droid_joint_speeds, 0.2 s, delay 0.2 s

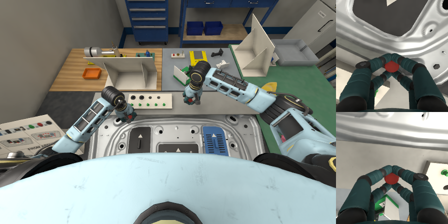R joints 53 35 -70 98 60 -90 -39, 459 -127 76, 1 1 -100, -11 99 0, 0, tips 19 -5 130, 19 6 130, -19 5 130, -19 -7 130. L joints 5 37 -27 115 -144 99 156, 373 227 24, 0 0 -100, -50 87 0, 0, tips 19 5 130, 19 -7 130, -19 -6 130, -19 6 130. Torso joints 915. Base. Head 0 64. Camera 116 1 634, 43 0 -90, 0 -100 0

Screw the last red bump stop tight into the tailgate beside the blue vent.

[-0.07, 0.71, -0.08, 0.26, 0.18, 0.33, -1.03, 1.00, 0.000, 0.000, 0.000, 0.000, 0.000, 0.000, 0.000, 0.000, 0.000, 0.000, 0.000, 0.000, 0.00, 0.00, 0.00, 0.00, 0.00, 0.00, 0.00, 1.00, 0.000, 0.000, 0.000, 0.000, 0.000, 0.000, 0.000, 0.000, 0.000, 0.000, 0.000, 0.000, -0.001, 0.000, 0.000, 0.00, 0.00, 0.00]
